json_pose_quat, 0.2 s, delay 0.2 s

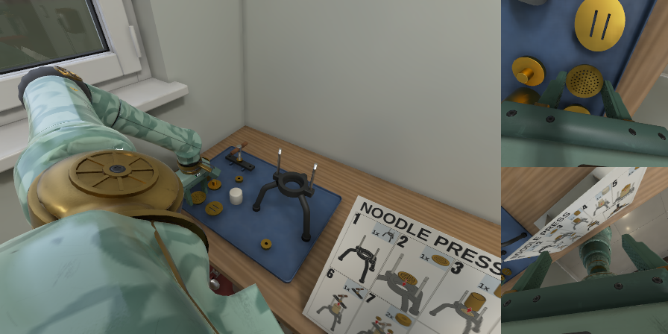R 457 2 1227, 0 0 -100, 0 -100 0, 110. L 194 615 891, 0 0 -100, -93 -38 0, 55. Base. Camera 85 74 1456, 38 66 -64, 87 -50 0
{"right": {"position": [0.457, 0.002, 1.227], "rotation": [0.000, 1.000, 0.000, -0.001], "gripper": 0.110}, "left": {"position": [0.194, 0.615, 0.891], "rotation": [0.003, -0.830, 0.558, 0.000], "gripper": 0.055}, "base": [0.000, 0.000, 0.000]}

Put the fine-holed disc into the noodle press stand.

{"left": {"position": [0.196, 0.613, 0.902], "gripper": 0.044}}
